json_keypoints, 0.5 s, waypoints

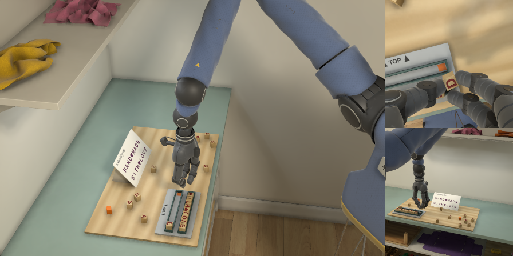R 517 -521 880, -1 -5 -100, -79 -61 4, 5, tips 0 -15 176, 15 17 179, -15 8 176. Base. Camera 1017 576 1920, -36 -74 -57, -90 43 1
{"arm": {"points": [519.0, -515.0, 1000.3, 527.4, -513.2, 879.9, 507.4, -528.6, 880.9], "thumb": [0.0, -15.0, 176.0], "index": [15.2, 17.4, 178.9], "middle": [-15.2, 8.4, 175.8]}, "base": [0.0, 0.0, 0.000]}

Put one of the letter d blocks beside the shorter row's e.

{"arm": {"points": [573.5, -441.1, 1000.4, 577.6, -439.0, 880.1, 580.5, -458.7, 881.5], "thumb": [0.0, -8.2, 173.3], "index": [15.2, 7.3, 175.6], "middle": [-15.2, 8.8, 175.6]}, "base": [-0.1, 0.0, 0.000]}
